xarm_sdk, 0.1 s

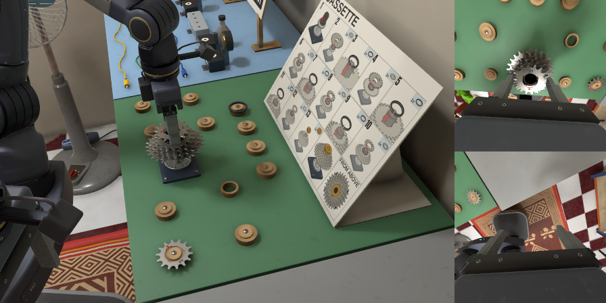R 373 -297 246, 0 0 -100, 0 -100 0, 110. L 409 188 106, 0 0 -100, 34 -94 0, 69. Base. Camera 634 -540 665, -12 76 -64, 99 10 -7
right.set_servo_cartesian([372.7, -297.1, 245.8, -180.0, 0.1, 0.0])
right.set_gripper_position(850)
left.set_servo_cartesian([409.4, 188.4, 105.6, 179.9, 0.3, 20.1])
left.set_gripper_position(534)
base.move(0.0, 0.0, 0.0)

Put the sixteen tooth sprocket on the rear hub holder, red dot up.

right.set_servo_cartesian([372.8, -297.2, 245.7, -180.0, 0.1, 0.0])
left.set_servo_cartesian([410.5, 188.2, 102.3, 179.9, 0.3, 20.1])
left.set_gripper_position(458)
base.move(-0.1, -0.1, 0.0)
